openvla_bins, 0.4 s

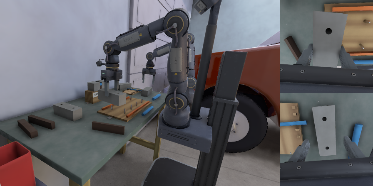R 73 -94 1224, -7 96 27, 94 16 -31, 78. L -148 -1 731, -7 96 27, 55 -19 82, 56. Base. Camera 1167, 7 -96 -27

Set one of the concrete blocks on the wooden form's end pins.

128 128 128 128 128 128 181 148 130 168 129 109 123 105 128 128 128
